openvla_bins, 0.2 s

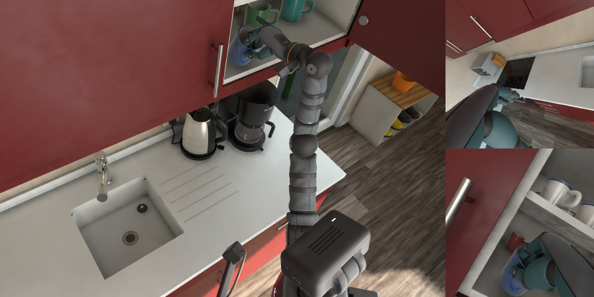R 70 -269 997, -57 12 81, -37 -92 -12, 0, tips 20 44 123, 20 66 129, 5 52 119, -10 48 115, -36 121 88. L -98 303 589, -10 62 78, 98 19 -2, 96, tips 15 12 123, 21 -106 124, 4 -106 125, -13 -107 122, -28 -104 102. Camera 1484, 10 -62 -78

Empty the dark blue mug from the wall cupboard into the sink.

148 160 119 132 111 109 0 127 128 128 128 128 128 128 127 128 128 128 128 128 128 128 128 128 128 128 128 128 255 128 128 128 128 128 128 128 128 128 128 128 128 128 128 128
